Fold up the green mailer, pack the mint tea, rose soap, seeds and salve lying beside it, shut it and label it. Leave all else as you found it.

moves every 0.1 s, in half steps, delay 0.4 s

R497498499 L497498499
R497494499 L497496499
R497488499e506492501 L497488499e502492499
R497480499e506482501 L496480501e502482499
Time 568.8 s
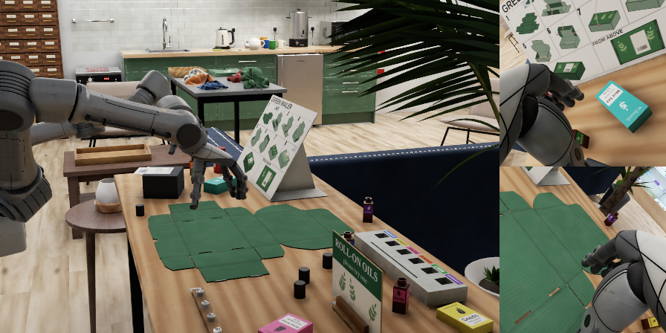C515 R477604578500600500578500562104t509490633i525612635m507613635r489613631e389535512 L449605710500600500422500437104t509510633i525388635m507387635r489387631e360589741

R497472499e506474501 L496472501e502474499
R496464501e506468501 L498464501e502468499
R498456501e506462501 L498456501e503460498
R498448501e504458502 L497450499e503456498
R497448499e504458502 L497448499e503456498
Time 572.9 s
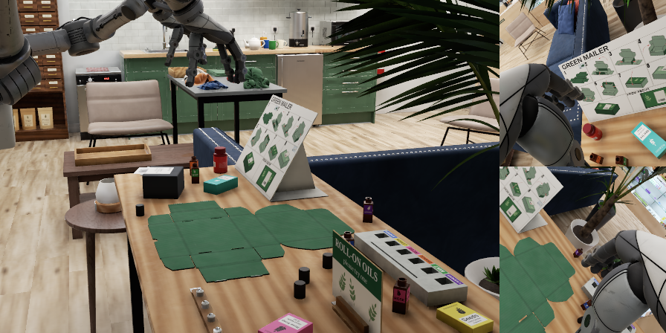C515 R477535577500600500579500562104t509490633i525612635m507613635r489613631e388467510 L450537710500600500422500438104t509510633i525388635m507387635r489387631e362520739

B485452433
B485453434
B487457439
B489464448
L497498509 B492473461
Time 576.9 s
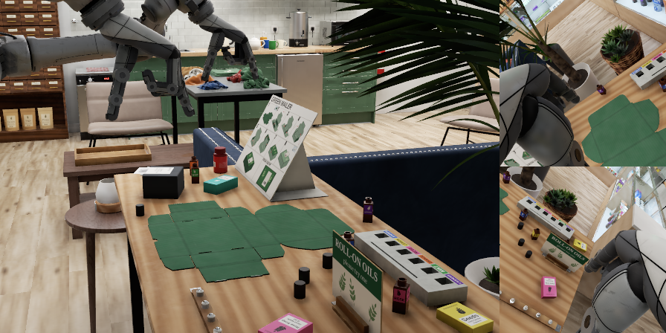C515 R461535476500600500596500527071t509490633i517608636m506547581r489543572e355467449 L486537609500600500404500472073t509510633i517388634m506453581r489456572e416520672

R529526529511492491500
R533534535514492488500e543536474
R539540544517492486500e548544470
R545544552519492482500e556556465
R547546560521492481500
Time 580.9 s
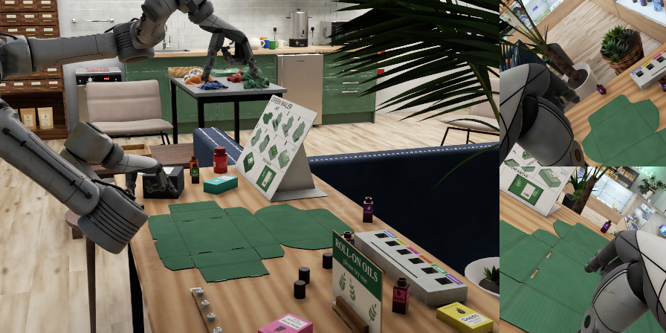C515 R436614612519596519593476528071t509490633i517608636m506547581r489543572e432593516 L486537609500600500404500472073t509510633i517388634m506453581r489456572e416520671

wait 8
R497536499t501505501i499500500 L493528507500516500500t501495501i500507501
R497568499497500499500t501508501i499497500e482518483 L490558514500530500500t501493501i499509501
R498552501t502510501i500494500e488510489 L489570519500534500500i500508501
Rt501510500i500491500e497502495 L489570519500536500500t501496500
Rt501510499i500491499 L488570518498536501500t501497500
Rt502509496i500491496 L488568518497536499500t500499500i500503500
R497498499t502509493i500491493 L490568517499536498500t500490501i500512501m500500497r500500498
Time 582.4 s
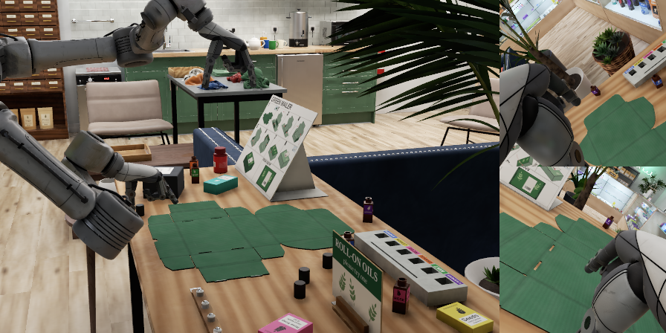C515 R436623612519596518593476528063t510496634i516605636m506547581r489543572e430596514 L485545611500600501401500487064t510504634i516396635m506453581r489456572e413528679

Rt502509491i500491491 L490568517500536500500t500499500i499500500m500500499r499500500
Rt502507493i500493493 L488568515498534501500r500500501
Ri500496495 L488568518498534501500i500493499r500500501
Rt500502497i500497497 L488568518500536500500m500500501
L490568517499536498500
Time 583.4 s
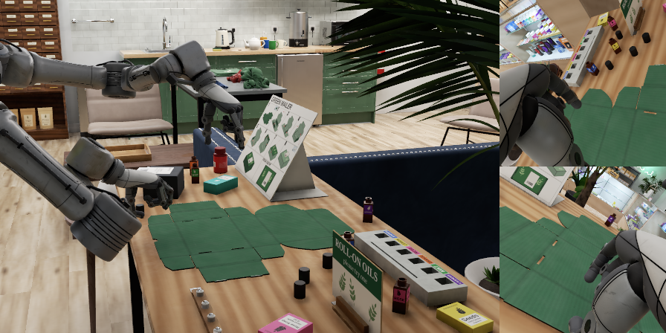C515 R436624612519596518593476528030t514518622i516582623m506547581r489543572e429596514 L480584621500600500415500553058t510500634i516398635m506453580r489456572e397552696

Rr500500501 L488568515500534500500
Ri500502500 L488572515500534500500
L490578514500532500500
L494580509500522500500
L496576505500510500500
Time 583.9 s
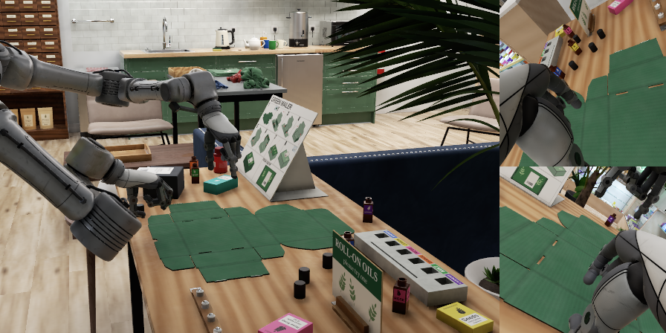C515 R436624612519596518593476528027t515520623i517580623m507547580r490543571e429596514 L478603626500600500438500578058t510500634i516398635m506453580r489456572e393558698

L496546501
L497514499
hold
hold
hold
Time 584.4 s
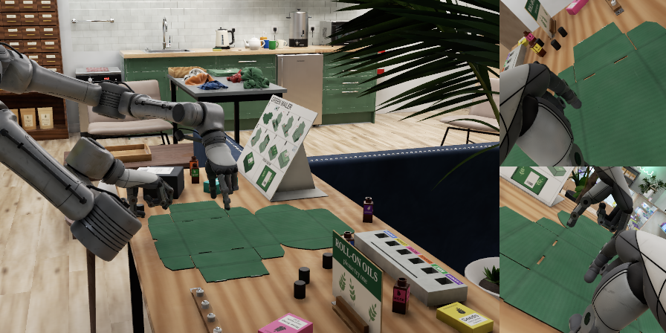C515 R436624612519596518593476528027t515520622i517581623m506547580r489544571e429596514 L477624629499600500455500589058t510500634i516398635m506453580r489456572e392566695

hold
L498496497
L498494497
hold
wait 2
R497512499 L497518499
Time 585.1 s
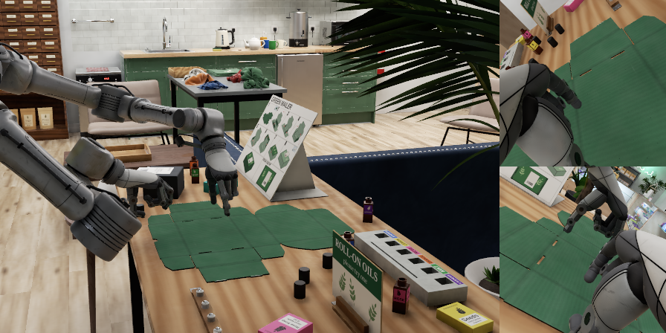C515 R436624612519596518593476528027t515520622i517581623m506547580r489544571e429596514 L477625628500600500455500589058t510500634i516398635m506453580r489456572e392566695

R497528499 L497536499
R498534501 L499542498
R498530501e495504496 L499538498
R499518498 L497522499
L498506501
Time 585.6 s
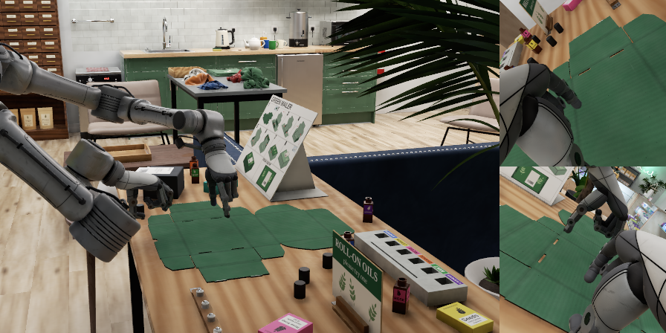C515 R435627612519597518593476528028t515520622i517581623m506547580r489544571e428597513 L476629628500600500455500589058t510500634i516398635m506453580r489456572e392568694

hold
hold
hold
L499504498
L499510498
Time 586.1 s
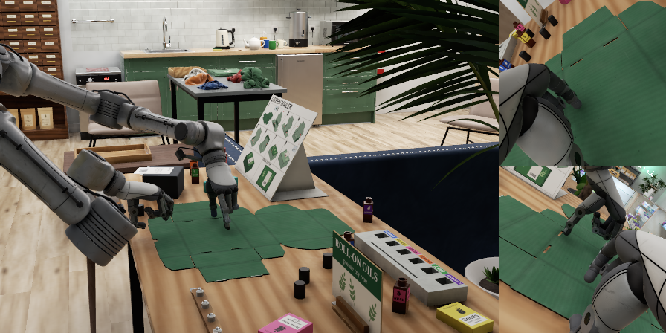C515 R436632613520596518593476528028t515520622i517581623m506547580r489544571e427598512 L477634629500600500455500589058t510500634i516398635m506453580r489456572e391571693

L497514499
L497514499
L497516499
L497522499
R500500500 L497524499t500499500
hold
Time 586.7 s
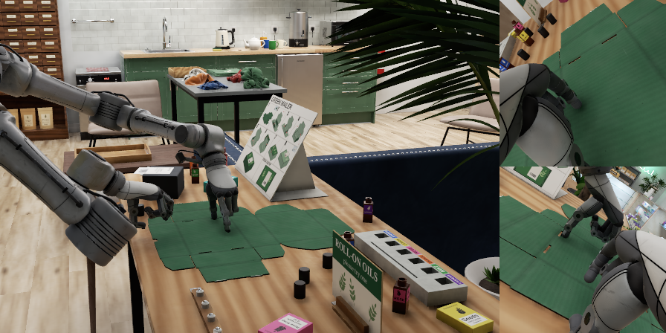C515 R435631612520596518593476528028t515520622i517581623m506547580r489544571e427598512 L477636628500600500455500589059t510500634i516398635m506453580r489456572e391572692

Lt500498500
Lt500497500
R502502499 L497524502
R509518499 L497528502t501496500i500498500
R515534497 L497530502
R513530498 L496534501
R509518499 Lt501496501
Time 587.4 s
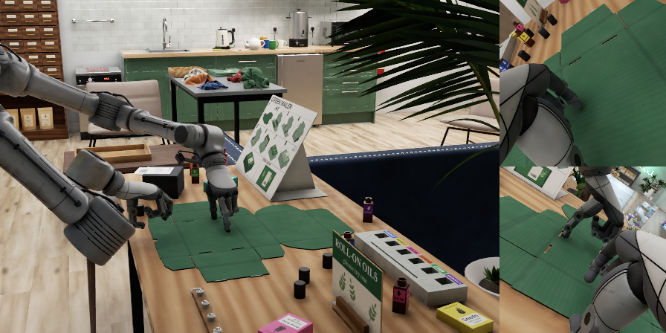C515 R435632613520596518593476528028t515520622i517581623m506547580r489544571e427598512 L477636628501600499455501589059t510502633i516399635m506453580r489456572e391572692

R510508501
R514502503e508494502 Lt501495501
R515500504e509492503 Li500498500
R518500505e508494502 L497534502t501494501i500497500
R518500505e506494501
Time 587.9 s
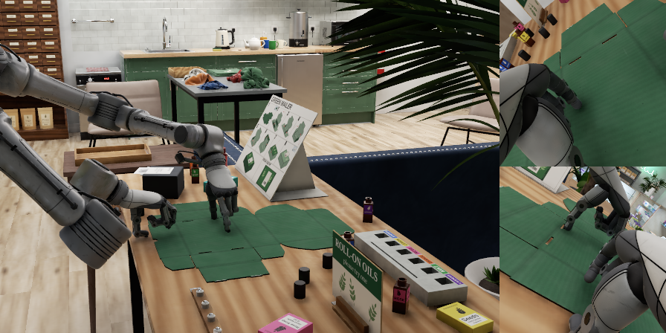C515 R437638612520596518593476528028t515520622i517581623m506547580r489544571e426599511 L477636628501600499455501589059t510501633i516399635m506453580r489456572e391573691

R517500503e506494501 Lt501493501
R513502501t501505500
Rt502508500 Li500497500
R509504499t502510499 L496536501
Rt502512499 Lt501493502
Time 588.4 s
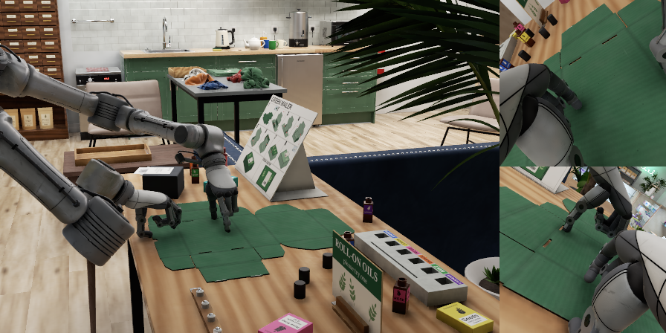C515 R441638614519597518593476528033t514515622i517581623m506547580r489544571e428597512 L477636628501600499455501589059t510501633i516399636m506453580r489456572e391573691

Rt502513499 Lt501492501
R509498499t503515499 Lt501492501
R512492499t503516499 Lt500493501i500501500
R513486501502500499500t503517498 Lt500487501i500509501m500500497r500500497
R516480502t503518497 Lt501482501i501516501
R519476504t504520497 L496536501t501483501i501514501m500500496r500500497
R522474504t504521496 Lt500483501i501513501m500500497r500500497
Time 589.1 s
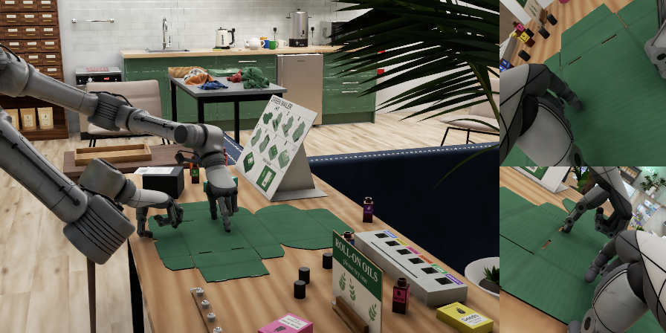C515 R441637614519597518593477528035t513513623i517581623m506547580r489544571e428597512 L477636628501600500455501589059t510501634i516398636m506453580r489456572e392573691

R523474506t504523496 Lt501484501m500500497r500500497
R524474508t504520496 L491538501t501485501i502511501m500500497r500500497
R518476505t499494501 Lt501486501i502509501m500500497r500499497
R518478505t498488502 Lt500487501i501508501m500500497r500499497
R512486504t498488502 Lt500489501i501507501m500500497r500499497
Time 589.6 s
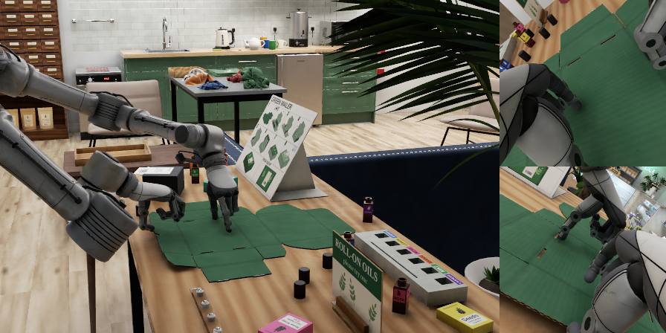C515 R444631614519596518593476528023t515525621i517581623m506547580r489544571e431595512 L477636628501600500455501589059t510501634i515400636m506453575r489456567e392573691

Rt499494501 Lt500490501i501506501m501500497
R502500499 Lt500491501i501505501m500499498r500499498
Lt500491501r500499500
R496502498 Lt500492501i501504501m500499501
R474510491 Lt500492501r500500501
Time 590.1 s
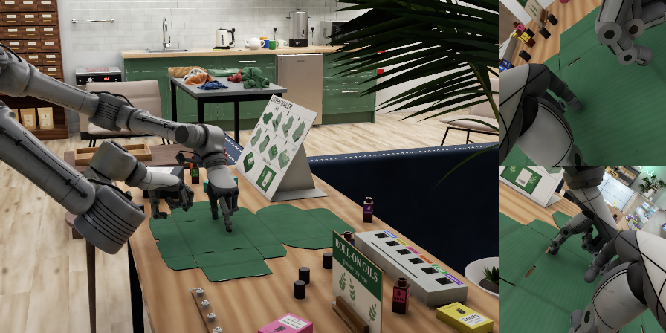C515 R449626616519596518593476528026t515522622i517581623m506547580r489544571e432593513 L477636628501600500455501589059t510501634i515400636m507453570r489455562e392573691

R454520482e483518490 Lt500491501i501505501m500500501
R454530482500498500500 Lt500489501i501507501
R468536488 Lt501487501i502509501m500500499r500499499
R484536494 Lt501487501m500500498
R496534498 Lt501487501
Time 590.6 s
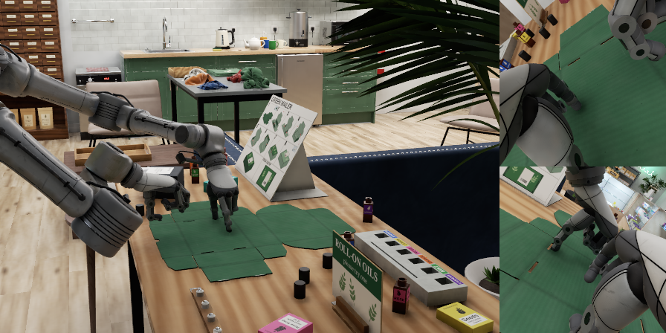C515 R443628614520596518593476528027t515520622i517581623m506547580r489544571e430595512 L477636628501600500455501589059t510501634i515400636m507452570r489454562e392573691

R502528499 Lt501488501r500500499
R503518501e500500500 Lt500489501i501507501
Lt500490501
Lt500490501i501506501
Lt500491501i501505501m500500501r500500501
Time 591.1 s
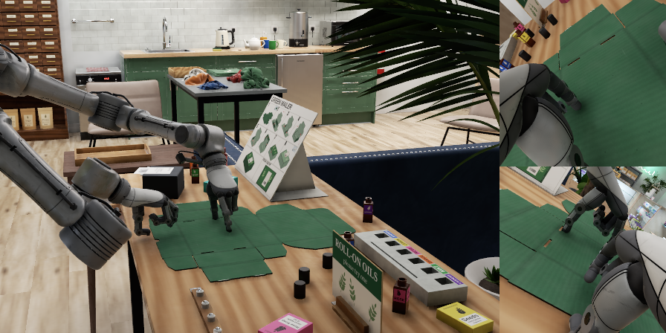C515 R439637612519596518593476529027t515520622i517581623m506547580r489544571e426599509 L477636628501600500455501589059t510501634i515400636m507452568r489453561e392572691

Lt500491501
Lt500491501r500501502
R502502499t500499501 Lt500491501m500500501
R504504499 Lt500490501i501506501
Lt501489501i502507501m500500499r500500499
R504506499 Lt501489501r500499498
Lt501489501
Lt500490501
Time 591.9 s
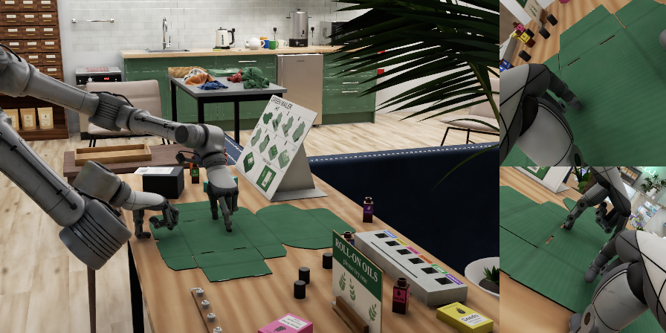C515 R439638612519596519593476529028t515520622i517581623m506547580r489544571e426599510 L477636628501600500455501589059t510501634i515400636m507452570r489454562e392573691

Lt500491501i501506501
R506506498 Lt500491501i501505501m500500501r500500501
R513506501 Lt500491501
R517506503 Lt500492501r500501501
R516506506 Lt500490501i501506501
R515506504 Lt501490501i502507501
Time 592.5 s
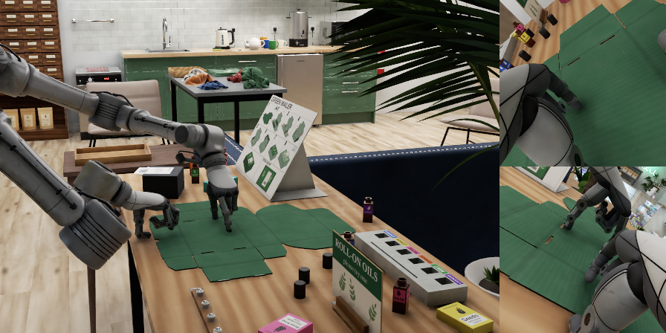C515 R439638612519596519593476529028t515520622i517581623m506547580r489544571e426599509 L477636628502600500455501589059t510501634i515400636m507452569r489453561e392573691

R518506505 Lt501489501m500500499r500499499
R517506503t501505501 Lt501489501
R513508501t501508501 Lt501489501
Rt502511501 Lt501490501i502506501
Rt502512500 Lt500491501
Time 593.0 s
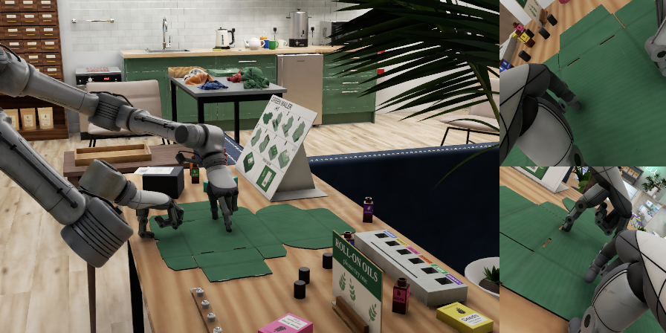C515 R442638613518597518593477529034t514514622i517581623m506547580r489544571e427598510 L477636628502600500455501589059t510501634i515400636m507452569r489454561e392573691

Rt502514500 Lt500491501m500500501r500501501
R510508501t503515500 Lt500492501i501505501
R510502501t503516500 Lt500492501
R511498502t503518499 Lt500492501m500500501r500500501
R513494501t503519498 Lt501490501i502506501
R514488503t504520497 Lt501489501i502507501
R517482503t504522496 Lt501489501m500500499r500500499
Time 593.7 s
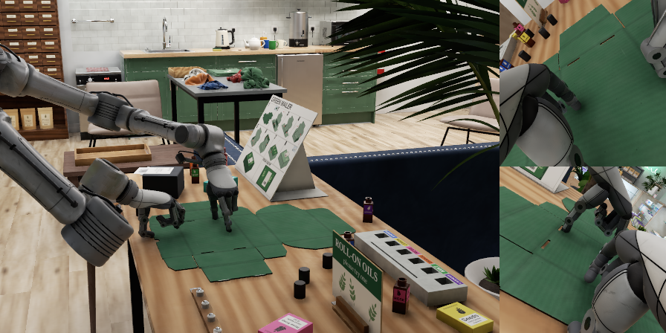C515 R442637613518597518593477529035t513513623i517581623m506547580r489544571e428598510 L477636628502600500455501590059t510501634i515400636m507452569r489454562e392573691

R518478505t504524496 Lt500489501m500500498
R521478505t505526495 Lt500490501
R523476506t505527494 Lt500490501i502506501
R524474508 L490540499t500491501
R526474509t505528493 Lt501492501i503505501m500500501
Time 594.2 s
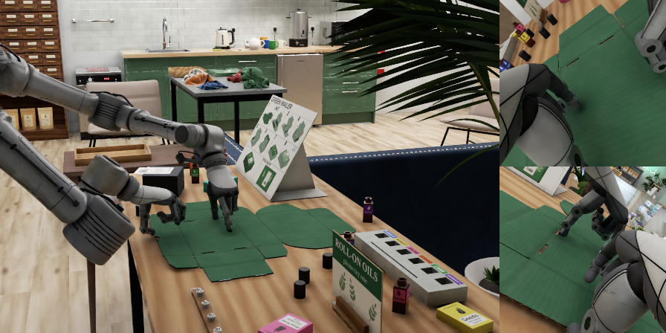C515 R443634613518597518593477529036t513512624i517581623m506547580r489544571e429597510 L478636628502600500455501589059t510501634i514400636m507452569r489454562e392573691

R527478508 Lt501492501m500500502r500500501
R526486509 Lt500492501
Rt505524495 L490542499t500492501i503504501
Rt504521497 Lt500493501m500500501r500500501
Rt503516499 Li503503501r500501501
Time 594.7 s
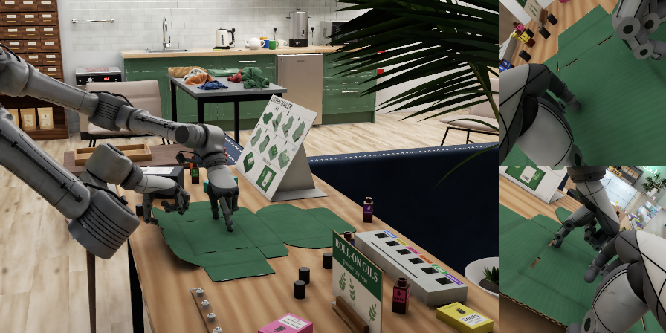C515 R446627614518597518593477529034t514514622i517581623m506547580r489544571e431594511 L478636628502600500455501589059t510501634i514400635m507452569r489454561e392573691

Rt502511501 Lm500501502r500501501
Rt501507502
Rt501505502 Lr500500501
R505514497494502499500t501505502 Lt501492501
R488506475482504498500t501505502 Li503504501
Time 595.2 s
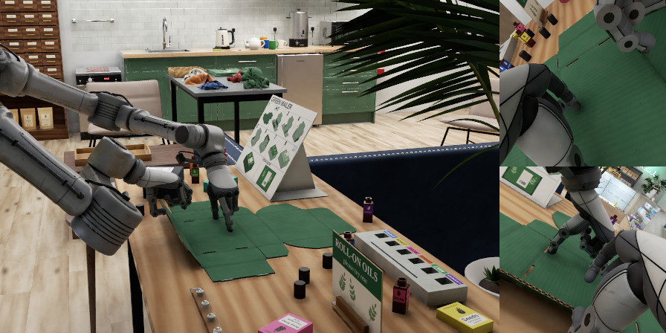C515 R448624614519597518593477529021t516527618i517581623m506547580r489544571e432593512 L478636628502600500455501589059t510502634i514400635m507452571r489455563e392573691

R477506451477504498500t501504503e501498494 Lm500500499
R470522441487502499500t499495502e492504467 Lt500492501r500500499
R478542435t499492501e481510443 L488540501
R496556437t499492500e479508432 L488538501
R513556448e483502439 Lt500493501i502503501m500500501r500500501
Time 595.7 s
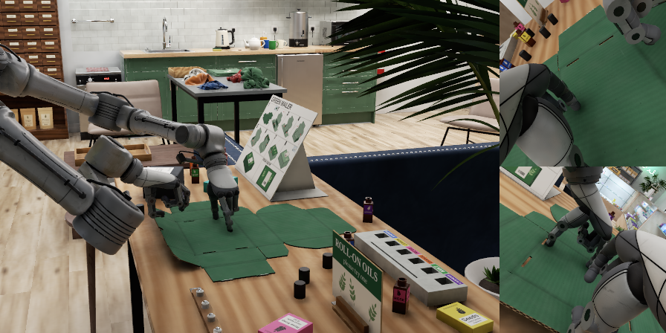C515 R445625609519598508593479530019t516529621i517581623m506547580r489544571e432593512 L478636628501600500455501589059t510501634i514400636m507453572r489455564e392573691

R523538463 Lt500493501
R532516479 Lt500493501
R540504495 Lt500491501i502505501
R544492501 Lt500489501i502507501m500499499r500500499
R536478500e521474495 Lt501488501i503508501m500499498r500499498
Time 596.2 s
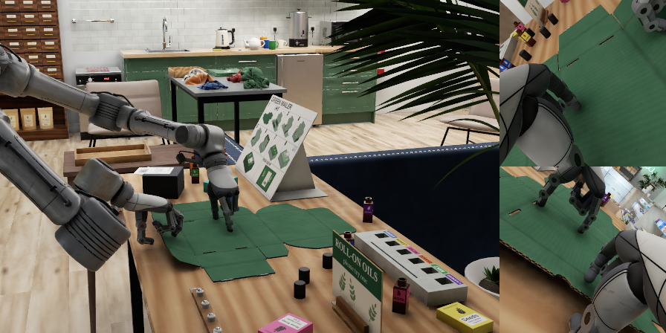C515 R445637594520598506593479530027t515520622i517581623m506547580r489544571e428594496 L478636628502600500455501589059t510501634i514400636m507453572r489455564e392573691

R530468494 Lt501488501m500500497r500499497
R532466490 Lt501489501i503507501m500500497
R539466490 Lt500490501i502506501
R548468492 Lt500492501i502504501m500499500
R553474493t501504500 Lt500494501i502503501m500500502r500500501
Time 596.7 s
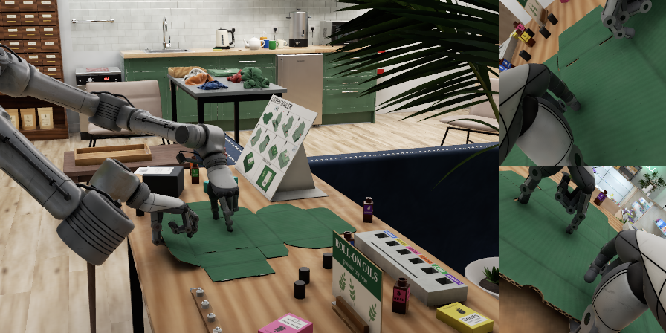C515 R455634592520598506593479530029t515519622i517581623m506547580r489544571e432588494 L478636628502600500455501589059t510501634i514400635m507452570r489454562e392573691

R559482499e520466494 Li503502501m500501503r500501503
R560492503t501507499 Lm500501504
R556504508t502508499 Lt500493501i503504501r500501503
R549512508 Lt500490501i503507501m500500501r500500501
R536516507t502508499 L488540501t500490501m500499498r500499498
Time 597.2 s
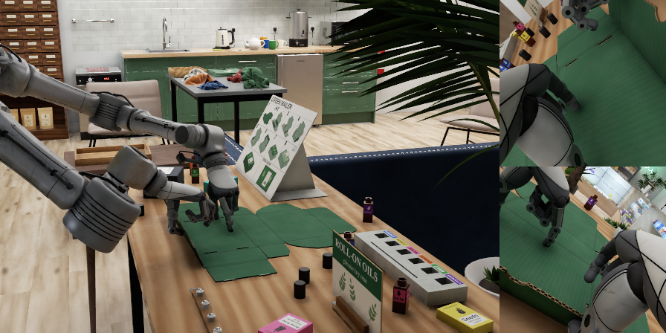C515 R467627591520598506593479530032t514516623i517581623m506547580r489544571e436581491 L478636628502600500455500589059t510501634i513399635m507452570r489454562e392572691

R526514507t502508499 Lt500490501m500500497
R516512506t502508499 Lt500491500i503506501m500500497r500499497
R509510503 Lt500492500i503505501m500500499r500500499
Lt500494501i503504501m500500501r500500501
Rt502509500 Lt500495501i503503501m500500502r500501502
